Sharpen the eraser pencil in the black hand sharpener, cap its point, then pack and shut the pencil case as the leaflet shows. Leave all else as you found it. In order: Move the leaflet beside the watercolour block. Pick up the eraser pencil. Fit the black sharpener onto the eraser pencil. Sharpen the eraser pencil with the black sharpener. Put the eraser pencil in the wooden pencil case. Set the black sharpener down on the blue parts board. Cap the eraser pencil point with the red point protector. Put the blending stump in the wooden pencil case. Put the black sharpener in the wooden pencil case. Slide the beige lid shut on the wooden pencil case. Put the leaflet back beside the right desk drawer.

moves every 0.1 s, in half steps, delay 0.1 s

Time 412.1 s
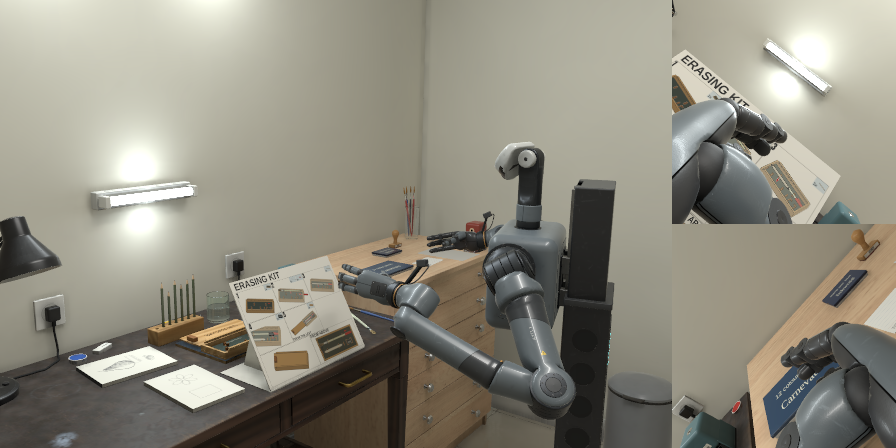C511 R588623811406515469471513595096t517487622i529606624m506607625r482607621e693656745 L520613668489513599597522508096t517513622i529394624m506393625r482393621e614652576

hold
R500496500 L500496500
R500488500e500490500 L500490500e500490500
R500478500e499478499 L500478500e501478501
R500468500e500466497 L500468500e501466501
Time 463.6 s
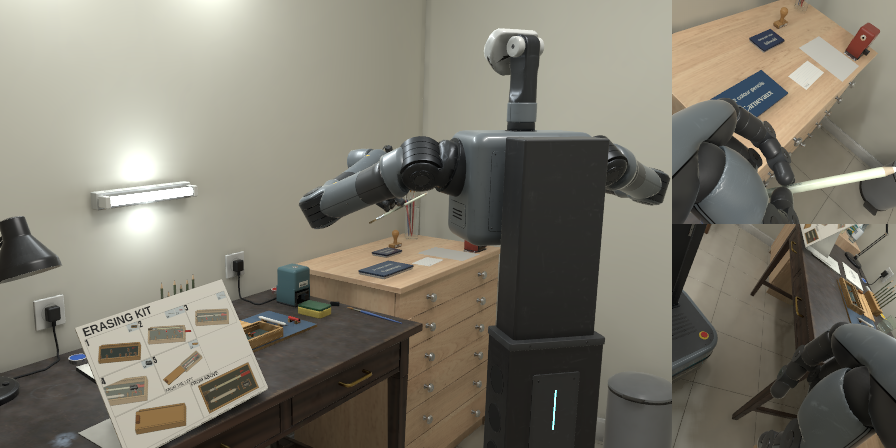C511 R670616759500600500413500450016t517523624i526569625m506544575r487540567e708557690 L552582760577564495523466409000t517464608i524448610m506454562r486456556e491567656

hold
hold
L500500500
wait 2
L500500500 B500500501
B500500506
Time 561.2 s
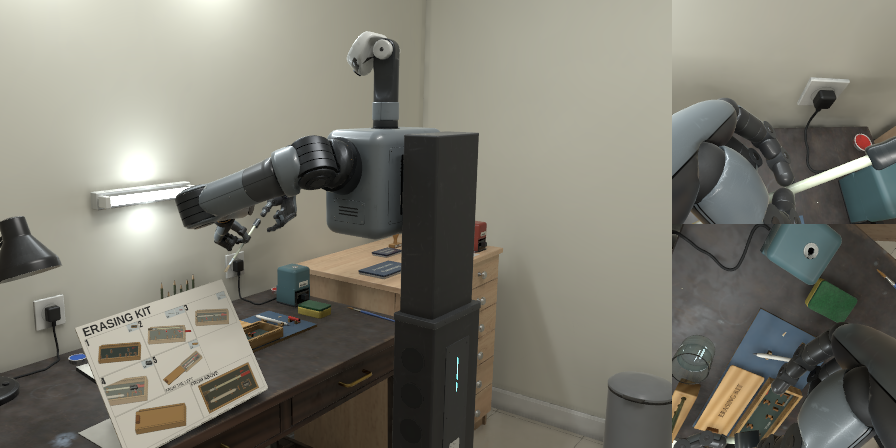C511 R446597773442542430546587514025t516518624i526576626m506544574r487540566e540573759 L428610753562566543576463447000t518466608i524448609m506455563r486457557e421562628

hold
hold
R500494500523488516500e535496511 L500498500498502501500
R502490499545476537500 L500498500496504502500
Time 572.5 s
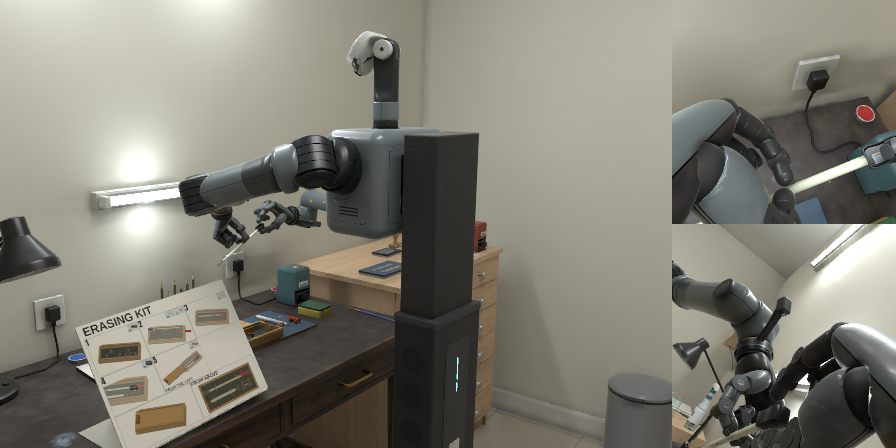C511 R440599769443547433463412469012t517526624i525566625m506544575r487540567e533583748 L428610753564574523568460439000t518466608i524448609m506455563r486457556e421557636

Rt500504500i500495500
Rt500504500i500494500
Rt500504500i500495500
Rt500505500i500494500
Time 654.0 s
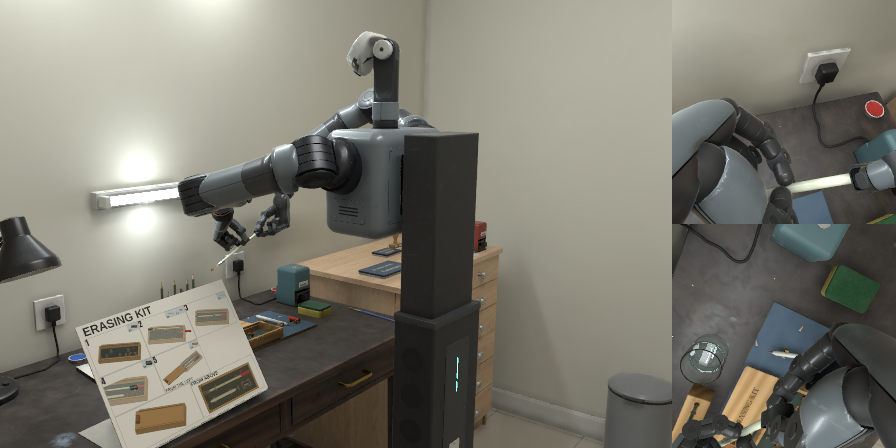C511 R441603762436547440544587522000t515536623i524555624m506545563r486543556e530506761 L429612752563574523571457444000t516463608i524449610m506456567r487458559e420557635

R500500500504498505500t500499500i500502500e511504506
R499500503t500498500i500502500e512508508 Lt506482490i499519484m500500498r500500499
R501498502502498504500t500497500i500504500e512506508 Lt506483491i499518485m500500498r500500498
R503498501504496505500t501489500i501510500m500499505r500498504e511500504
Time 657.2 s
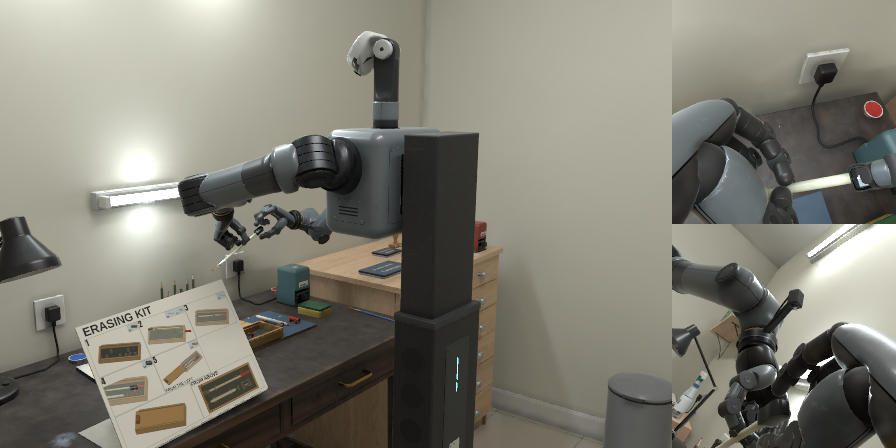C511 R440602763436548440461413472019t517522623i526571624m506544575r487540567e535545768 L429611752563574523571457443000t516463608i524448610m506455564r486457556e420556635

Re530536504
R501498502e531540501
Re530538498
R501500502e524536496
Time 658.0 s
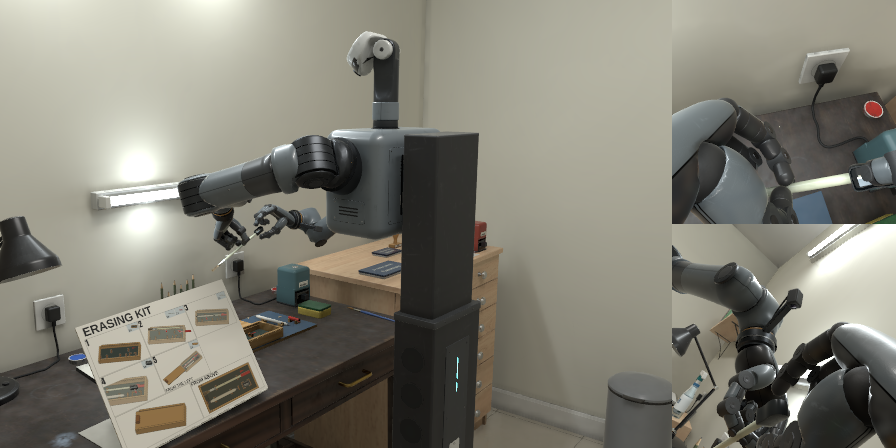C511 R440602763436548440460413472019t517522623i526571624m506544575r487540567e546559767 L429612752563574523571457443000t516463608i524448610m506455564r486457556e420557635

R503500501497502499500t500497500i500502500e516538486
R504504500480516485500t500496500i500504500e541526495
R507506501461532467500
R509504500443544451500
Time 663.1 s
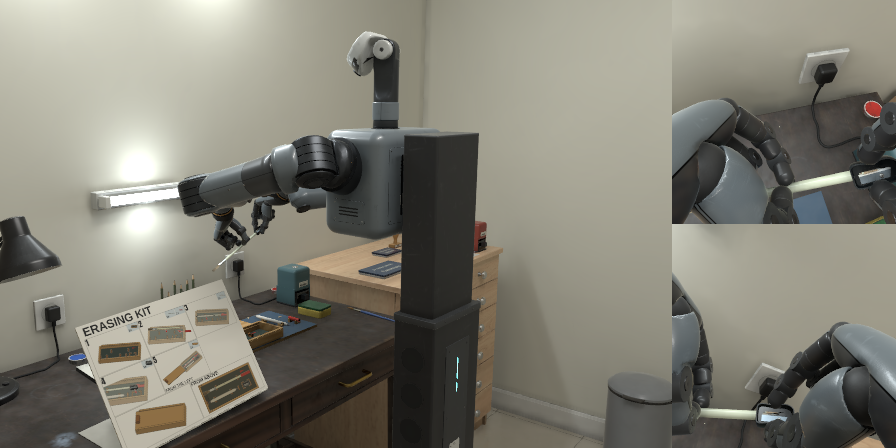C511 R440600762478596514445476580001t516533623i525559625m506544567r487540559e551568764 L429611752563574523571457443000t517463608i524448610m506455563r486457556e420557635

R511490510t503514495m500500497r500501498
R512490512
R515488513e514484507
R515486513t505514496i499486494m500501499r500501499
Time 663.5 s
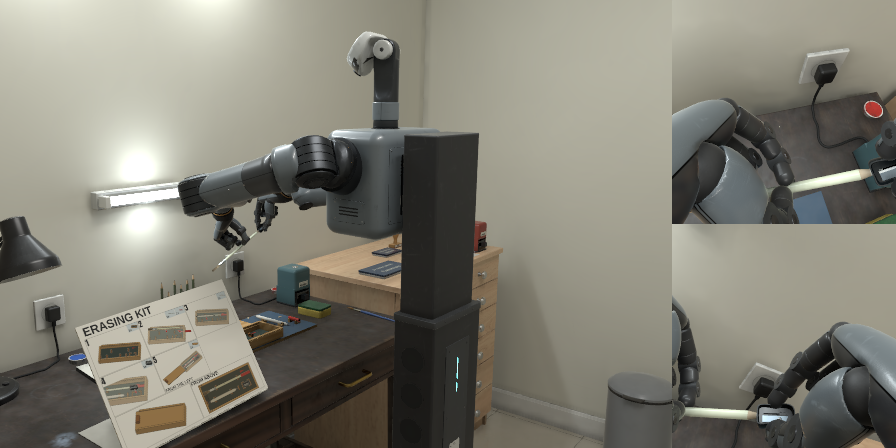C511 R443599764478596514445476580001t515534623i525559625m506544564r487542557e553567765 L429611752563574523571457443000t517463608i524448610m506455563r486457556e420557635

R514488511
R510490509 Li499519483
R504494505
hold
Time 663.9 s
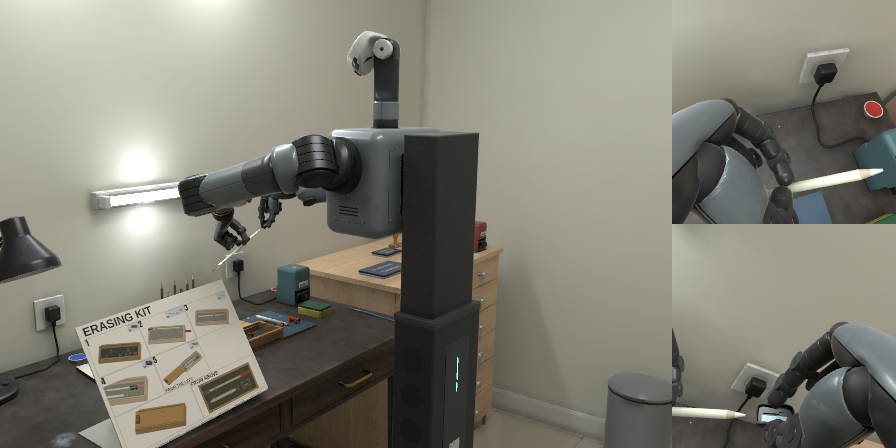C511 R445596766478596514445476580002t516533623i525558624m506545563r486543556e557564766 L429611752563574523571457443000t517463608i524449610m506455563r486457556e420556635

hold
hold
R498502496
R495506494
R492506492
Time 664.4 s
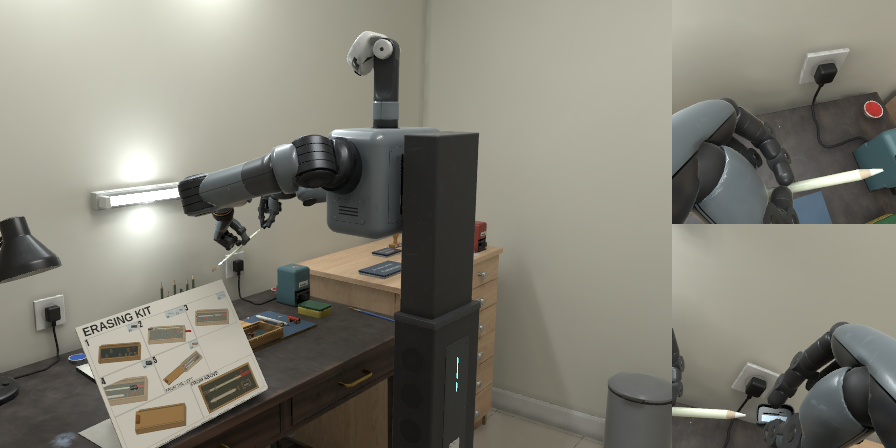C511 R445596766478596514445476580002t516533623i525559624m506545563r486543556e557564766 L429611752563574523571457443000t517463608i524449610m506455563r486457556e420556635

R492504492
R493504494
R493506494
R493506494
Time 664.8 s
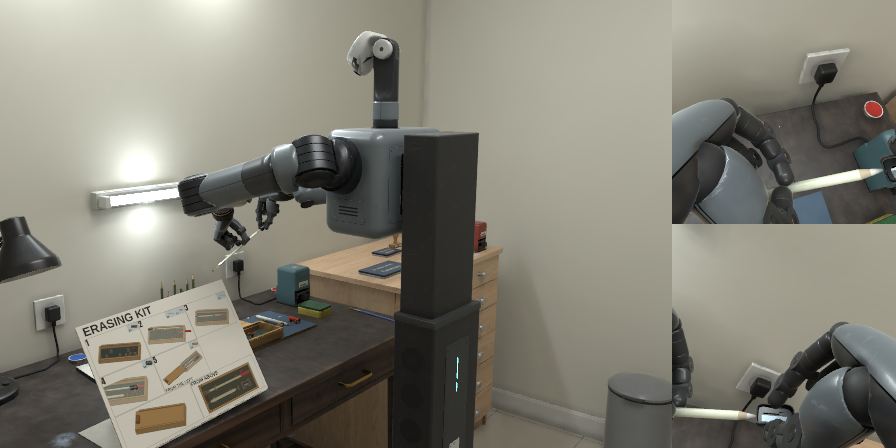C511 R443598765478597514445476580002t516533623i525559624m506545563r486543556e555565766 L429611752563574523571457443000t517463608i524449610m506455563r486457556e420556635

R495506494
R495506494
R493504494
R493504494
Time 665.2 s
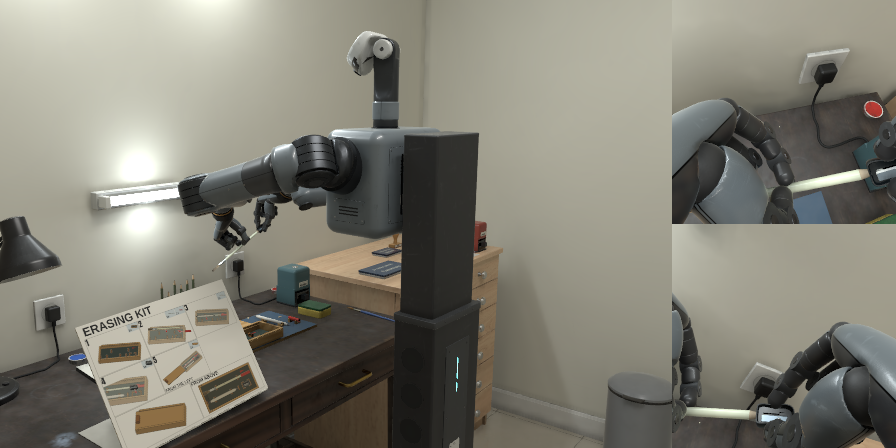C511 R442599763478597514445476580002t516533623i525559624m506545563r486543556e553566765 L429611752563574523571457443000t517463608i524449610m506455563r486457556e420556635

R495506494
R495506494
R493504494
R493504494
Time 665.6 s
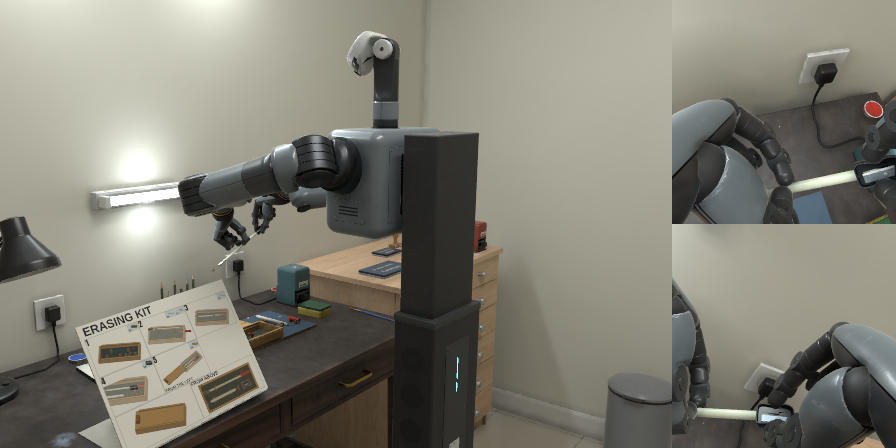C511 R440600762478596514445476580002t516533623i525558624m506545563r486543556e551567765 L429611752563574523571457443000t517463608i524449610m506455563r486457556e420556635

R493506494
R494506492
R503498501 Lt507482491i499520481
L503498501
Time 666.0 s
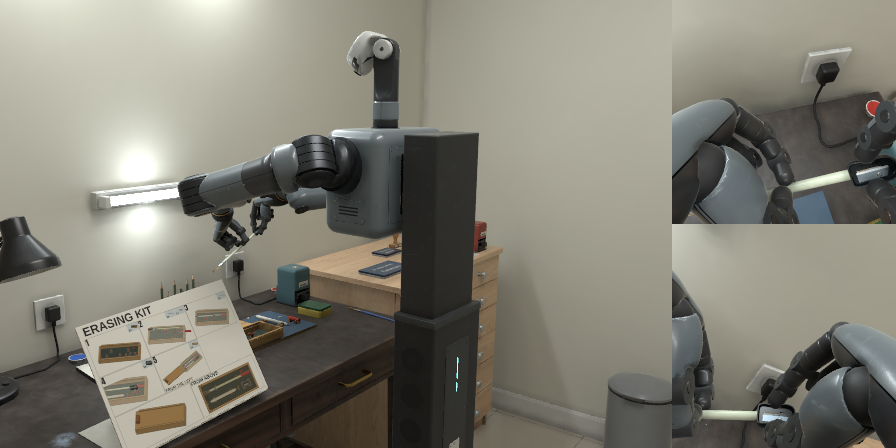C511 R439601761478596514445476580001t516533623i525559624m506545563r486543556e550568764 L428612751563574523571457444000t517463608i524448610m506455563r486457556e420556635

R503500501
hold
hold
hold
Rt503510498i499491497
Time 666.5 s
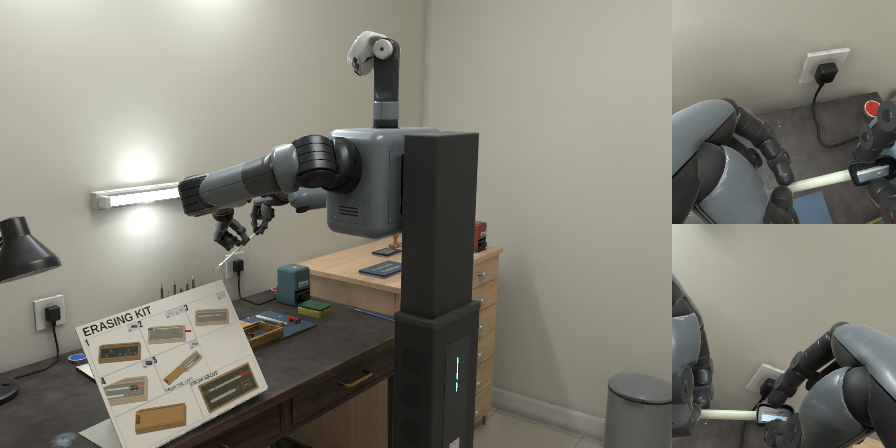C511 R440601762478596514445476580002t516533623i525559624m506545563r486543556e550568764 L429612752563574523571457443000t517463608i524448610m506455563r486457556e420557635

Rt501502499i500498499
Rt500499500i500501500
Rt500499500i500501500
Rt500498500i500502500
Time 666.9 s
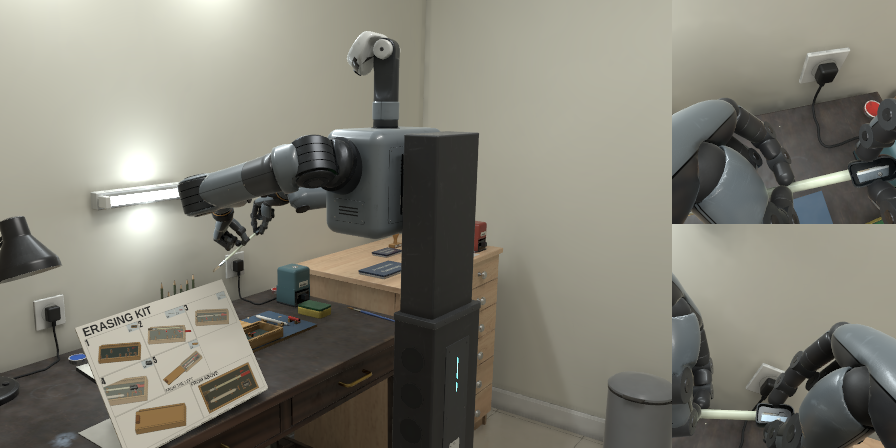C511 R440601762478596514445476580004t516532623i525560624m506545563r486543556e550568764 L429612752563574523571457443000t517463608i524448610m506455563r486457556e420557635

Rt500498500i500502500
Rt501493500i501507500m500499503r500499503
Rt501488500i501512500m500499507r500498506
Ri501511500m500499507r500498506
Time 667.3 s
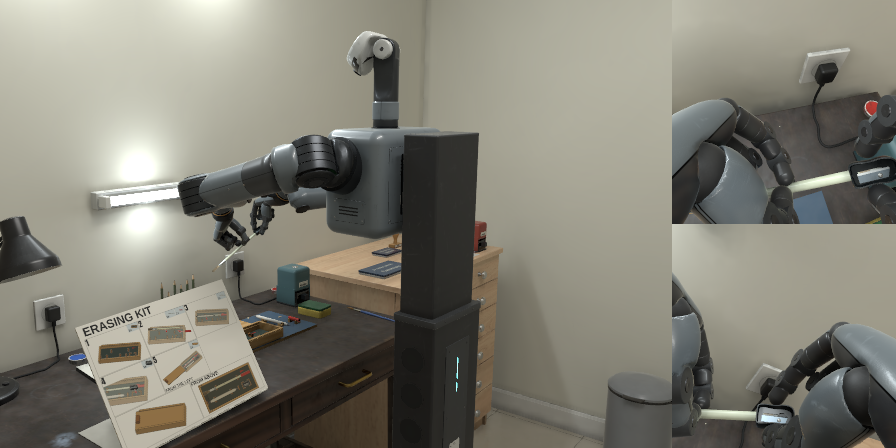C511 R440601762478596514445476580009t516528623i525563625m506544564r487542557e550568764 L429612752563574523571457443000t517463608i524449610m506455563r486457556e420557635

Rt500493500m500500506r500499506
Ri500503500m500500505r500500504
Rr500500503
Rr500500502
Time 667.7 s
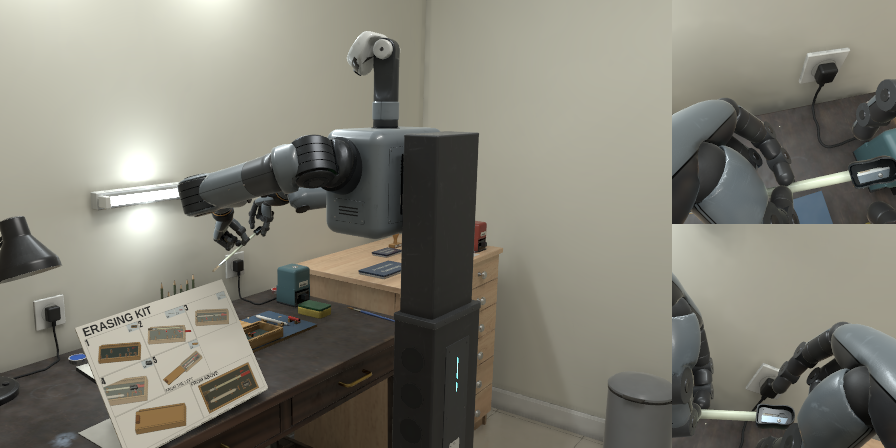C511 R440601762478596514445476580024t517518623i526574625m506543573r487540565e550568764 L429612752563574523571457443000t517463608i524449610m506455563r486457556e420557635

hold
R502500499
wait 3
R500500500496500500500
R500500504481504502500
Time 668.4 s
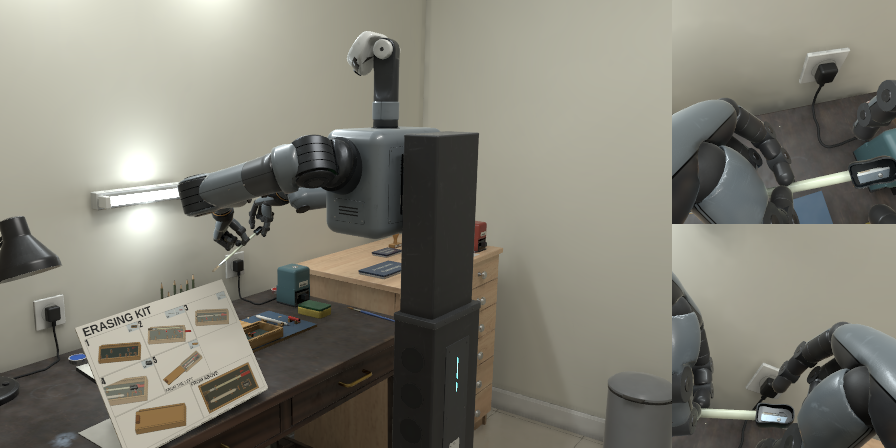C511 R440601762478596514445476580025t517517623i526575625m506543574r487540567e551568764 L429612752563574523571457443000t517463608i524449610m506455563r486457556e420557635

R501500508468506506500
R504500509461506511500
R506502508458504514500
R506502508454504520500
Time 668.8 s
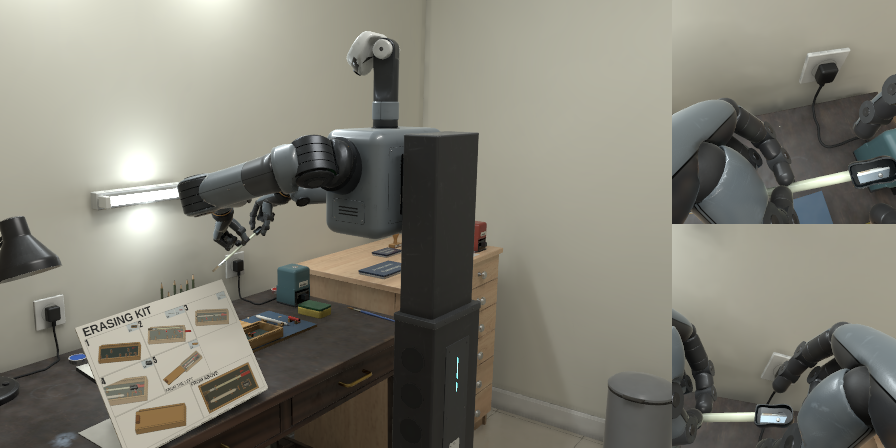C511 R440601762474596494449491585025t517517623i526575625m506543574r487540567e554569764 L429612751563574523571457443000t517463608i524449610m506455563r486457556e420557635

R504504509454504525500e550510495 Lt508482491i499521480
R504506509453504532500e555514491
R505508506450504535500
R507510506448504541500
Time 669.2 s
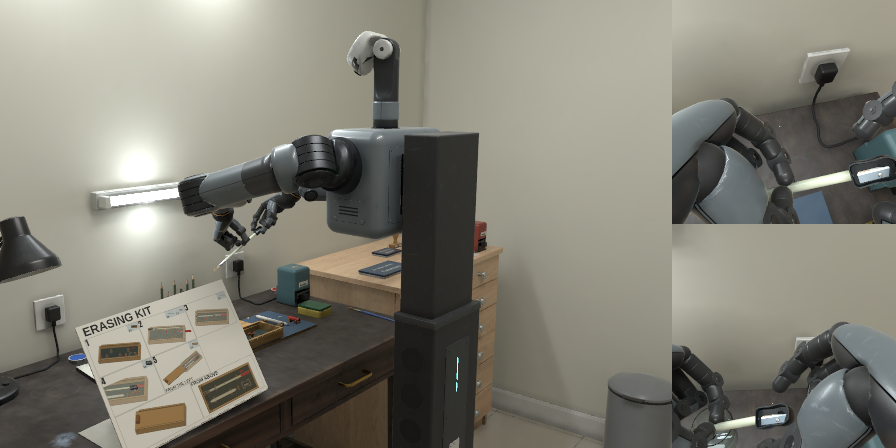C511 R440602763456582463451512586025t517517623i526575625m506543574r487540567e564571763 L429612752563574523571457443000t517463608i524449610m506455563r486457556e420557635

R505508506459498545500
R504504505498480545500
R502500499532466543500
R501502497539466538500
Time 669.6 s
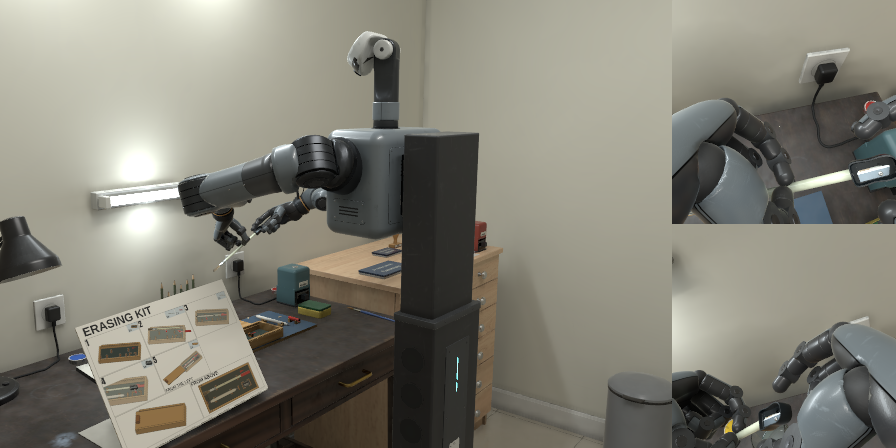C511 R440602763438554443440515579025t517517623i526575625m506543574r487540567e575577758 L429612752563574523571457443000t517463608i524449610m506455563r486457556e420557635

R499500498535468535500
R497500497534470533500
R496498502537472534500e468408547
R498498505542468540500e455426536
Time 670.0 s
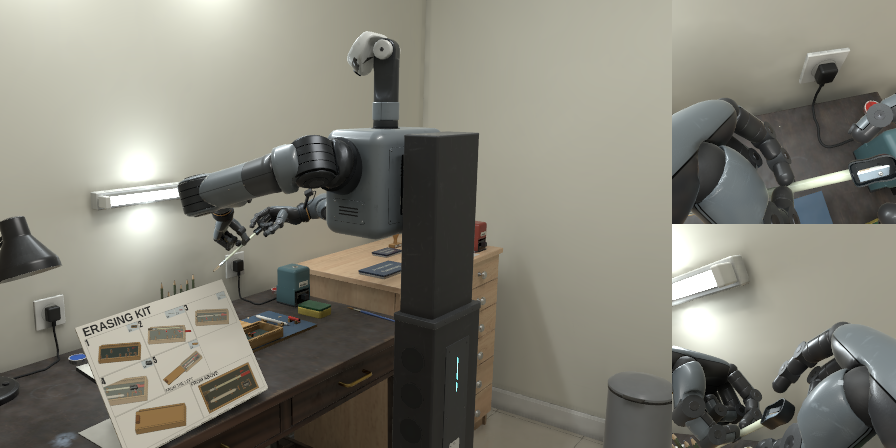C511 R440603762438553442423477560025t517517623i526575625m506543574r487540567e575566764 L429612752563574523571457443000t517463608i524449610m506455563r486457556e420557635

R502498504546460543500
R501500497552452547500
R498498496560446556500
R496498495563446557500t500504500i500496500
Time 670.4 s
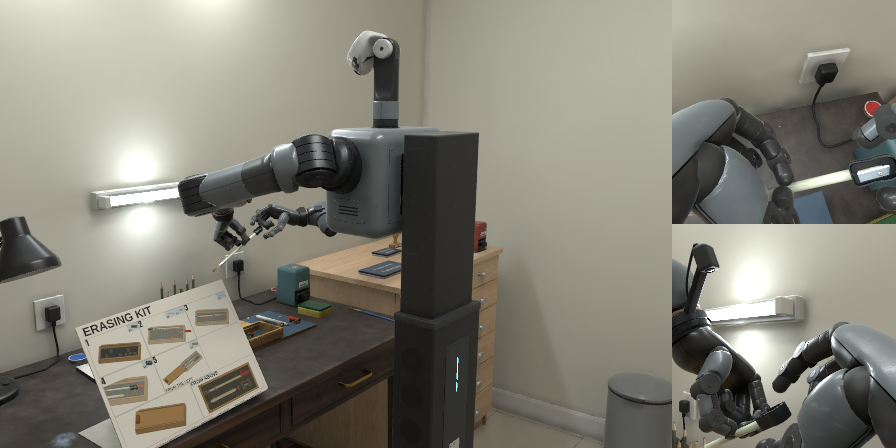C511 R440602764437554444426437522025t517517623i526575625m506543574r487540567e564555769 L429612752563574523571457443000t517463608i524449610m506455563r486457556e420556635

R495496494555450550500i500497500
R495496494540462537500t500501500i500500501
R498498495519482518500t500502500i500499500
Rt501508499i500492499m500500499r500500498
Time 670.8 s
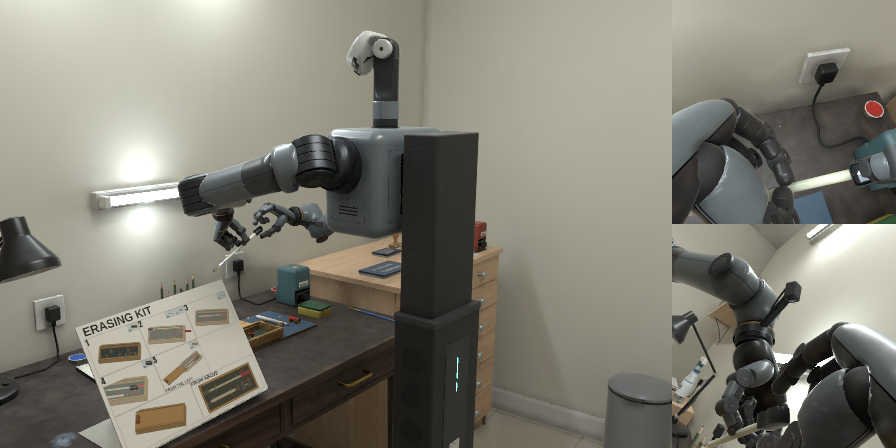C511 R439601763438554443456416469021t517520624i526573625m506543574r487540567e549559768 L429612752563574523571457443000t517463608i524449610m506455563r486457556e420556635

Rt500501500i500498500m500500501r500500501
Rr500500501
Rr500500501
hold
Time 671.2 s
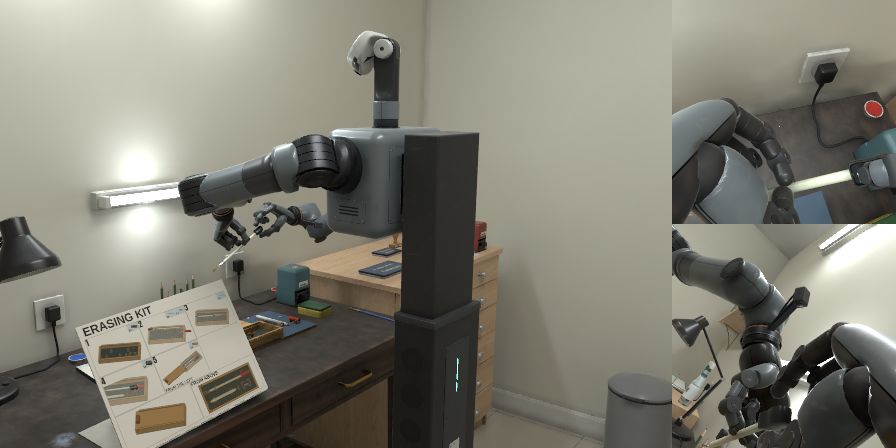C511 R440601763438554443458416466017t517523623i526570625m506543575r487540567e548559767 L429612752563574523571457443000t517463608i524449610m506455563r486457556e420556635

hold
hold
R502504505496494511500t500503500i500497500
R504508509493488518500t500506500i499495500
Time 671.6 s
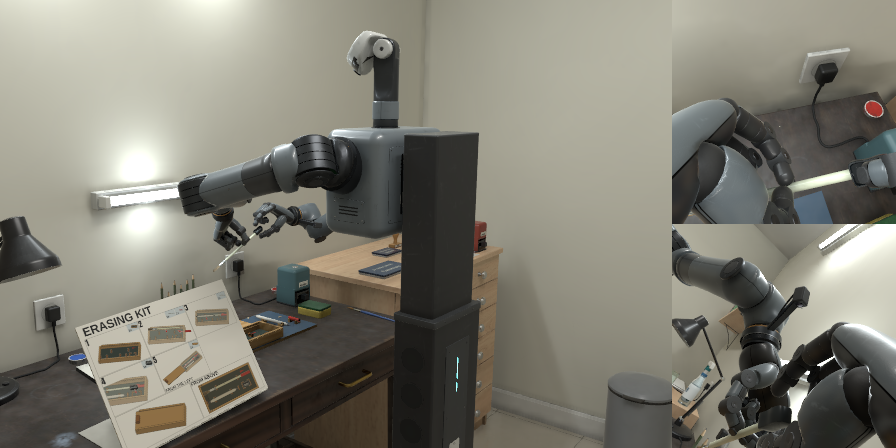C511 R439601763437553442459415467019t517521624i526571625m506543575r487540567e548559767 L429612752563574523571457443000t517463608i524449610m506455563r486457556e420556635

Ri499494500
R500502500499496503500t500505500i499494500
Rt500504500i499494500
Rt500504500i499494500
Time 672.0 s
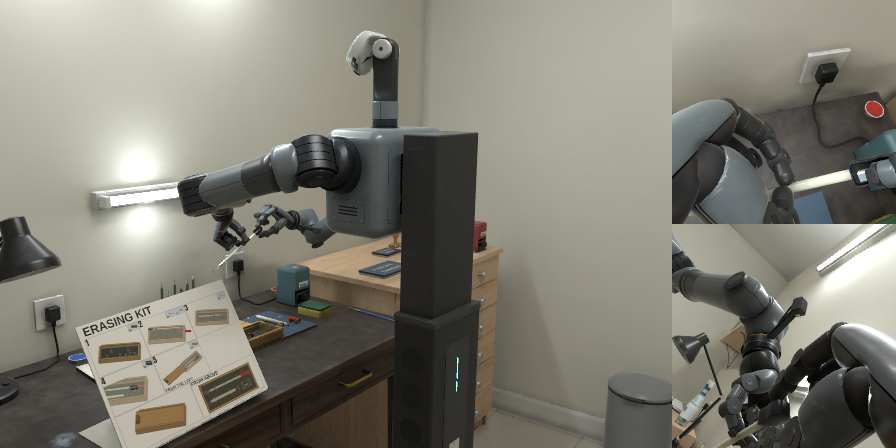C511 R440602764437547438467411467009t517528624i525563625m506543575r487540567e543564765 L428612752563574523571457443000t517463608i524449610m506455563r486457556e420556635

Rt500504500i499494500
Rt500504500i499494500
Rt500504500i499493500
Rt500504500i499493499
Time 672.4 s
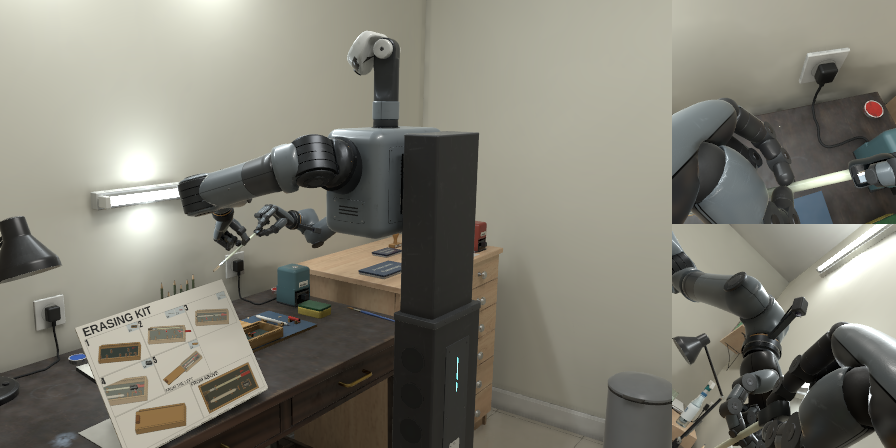C511 R440602764437547438467412467001t517533624i524556626m506543575r487540567e542564765 L429612752563574523571457443000t517463608i524449610m506455563r486457556e420556635

Rt500501500i500496499
Rt501507498i499492497m500500499r500500499
R500500500t502514495i499487494m500500497r500500497
Rt502517494i498484492
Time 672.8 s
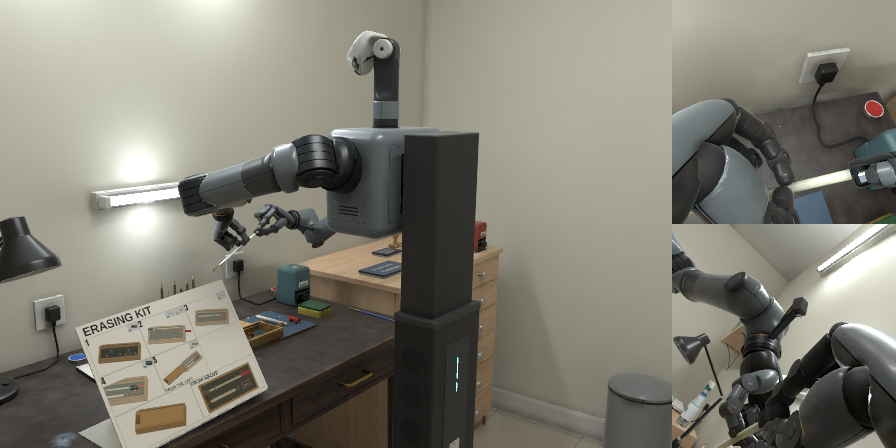C511 R440602764437547438467412467000t516533624i524553625m506543575r487540566e542564765 L429612752563574523571457443000t517463608i524449610m506455563r486457556e420556635

R496504495497502499500i499485493m500500497r500500497
R492508492493506494500t504515495m500500497r500500497
R496508495469522470500m500500497r500500497
R499506498445540446500m500500497r500500497 Lt507480490i499522477
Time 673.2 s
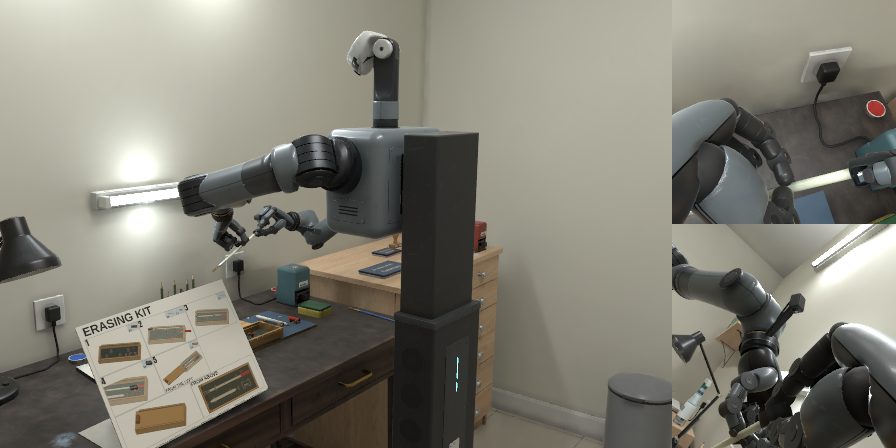C511 R439603763437546438462412473000t514535623i524552625m506544570r487540562e543564764 L428612751563574523571457444000t517463608i524448610m506455563r486457556e420556635

R504506498433548433500e597470520 Lt507478488i499524475
R505504496431550430500t506515495m500500497r500501497
R503502497431552430500
R500502496433550433500t506514496m500500497r500501498
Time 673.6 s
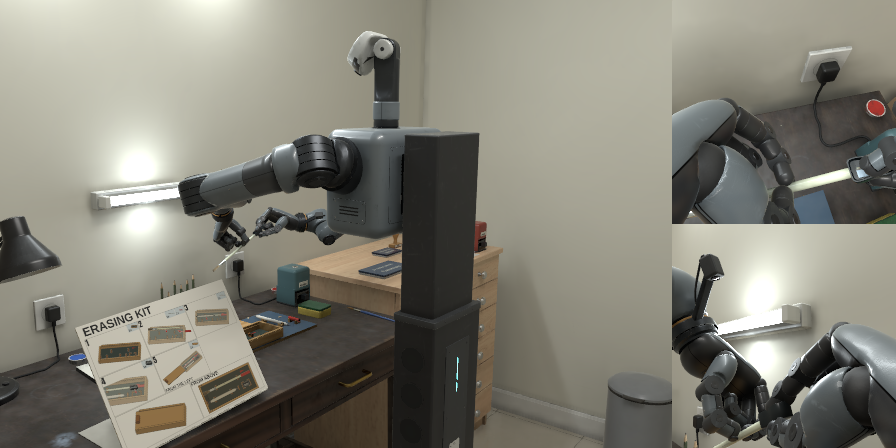C511 R440604764437546438425442533000t514535623i524552625m506544567r487541559e561559768 L429612751563574523571457444000t517463608i524448610m506455563r486457556e420557635

R500504491443540442500
R502504490455530454500m500501498r500501499 L503496503
R504502494462526460500e531582458
R504502500458532455500
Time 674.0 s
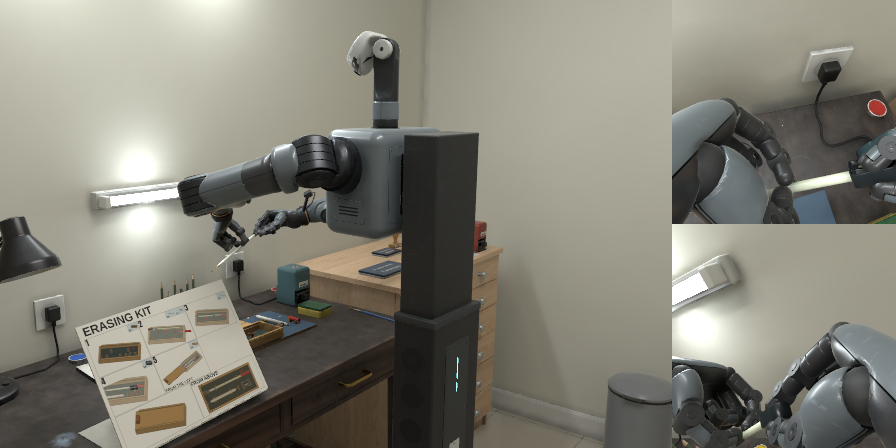C511 R440604762438546437427494568000t515535623i524552625m506544564r487542557e574564765 L428612751563574523571457444000t517463608i524449610m506455563r486457556e420557635

R500502500445542446500t506515495r500501499
R501502497436548434500
R499500494431550430500
R498498495431550430500
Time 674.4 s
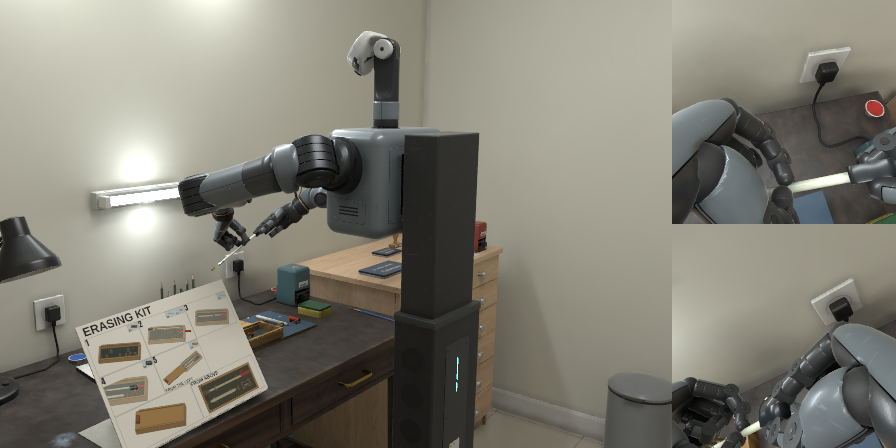C511 R441604762437546437460551577000t516535623i524552625m506545564r486543556e573574760 L429612751563574523571457444000t517463608i524449610m506455563r486457556e420557635

R498498495431548430500e422474522
R498500495431548430500
R498500496431548428500
R498500495440540439500
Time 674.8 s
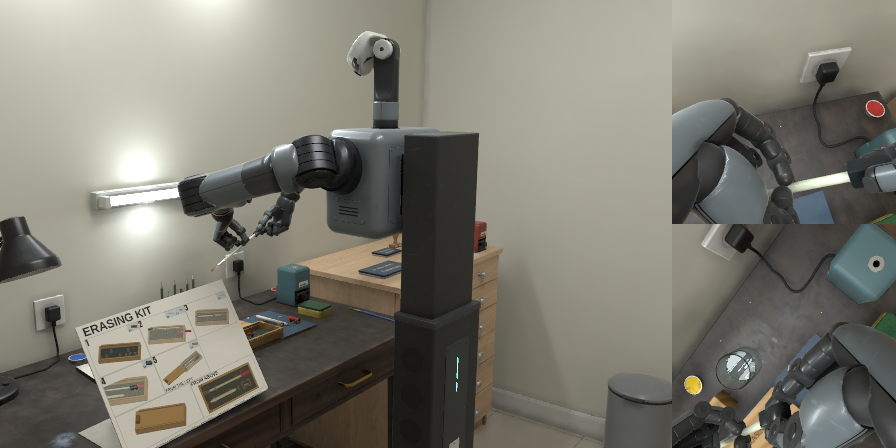C511 R441604762436546438522588542000t516535623i524552625m506545564r486543556e557570764 L428612751563574523571457444000t517463608i524449610m506455563r486457556e420557635

R498500495467522466500
hold
hold
R501500497503498501500
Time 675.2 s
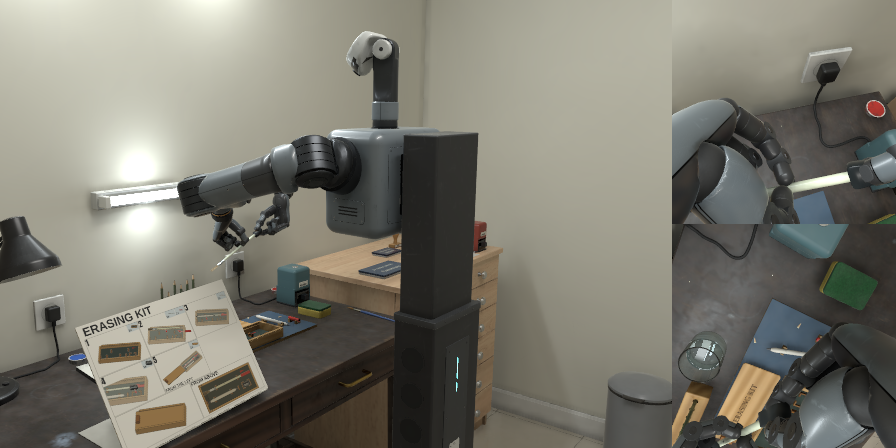C511 R440603762437546438546587519000t516535623i524552625m506545564r486543556e547568764 L428612751563574523571457444000t517463608i524449610m506455563r486457556e420557635

R499502498504496505500t504512497i499489496
R500504500505494506500t502504499i500496499
R500502500505496506500t500499500i500501500
R500500500504498505500t500499500
